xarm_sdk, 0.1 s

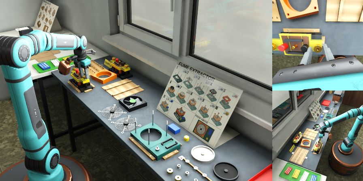R 375 416 102, 7 5 -100, 50 -87 -1, 38. Base. Camera 180 -1197 894, 27 83 -49, 95 -32 -2
arm.set_servo_cartesian([375.5, 415.7, 101.8, -179.7, -4.8, 30.0])
arm.set_gripper_position(292)
base.move(0.0, 0.0, 0.0)

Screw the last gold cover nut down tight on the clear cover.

arm.set_servo_cartesian([376.2, 416.5, 99.8, -179.6, -0.1, 30.0])
base.move(-0.1, 0.0, 0.0)
